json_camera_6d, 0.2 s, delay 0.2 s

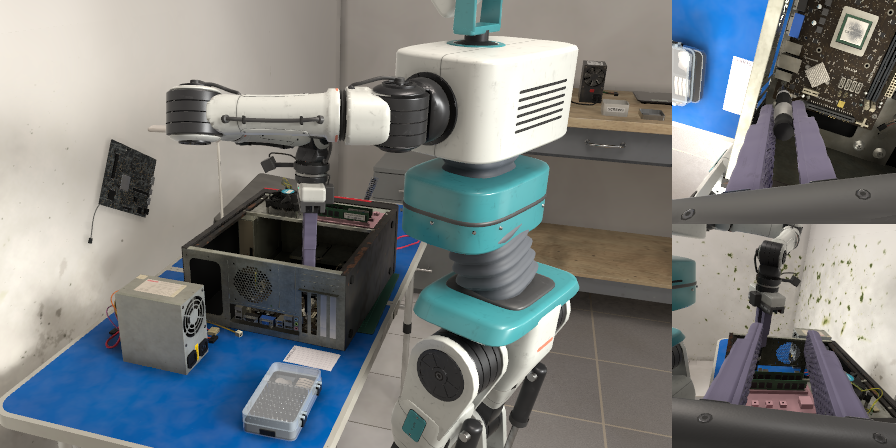R 117 -243 1631, -49 32 -81, -87 -19 45, 42. L -56 75 1327, -4 96 27, -10 -27 96, 17. Base. Camera 739, 1 -93 -38
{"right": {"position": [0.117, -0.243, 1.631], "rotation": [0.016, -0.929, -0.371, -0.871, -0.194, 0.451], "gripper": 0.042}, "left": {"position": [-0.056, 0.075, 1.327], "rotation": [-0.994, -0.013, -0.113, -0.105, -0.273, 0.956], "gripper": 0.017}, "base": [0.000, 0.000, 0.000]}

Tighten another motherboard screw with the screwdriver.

{"right": {"position": [0.117, -0.243, 1.631], "rotation": [0.016, -0.929, -0.370, -0.871, -0.194, 0.451], "gripper": 0.042}, "left": {"position": [-0.056, 0.076, 1.328], "rotation": [-0.994, -0.015, -0.109, -0.101, -0.275, 0.956], "gripper": 0.000}, "base": [0.000, 0.000, 0.000]}
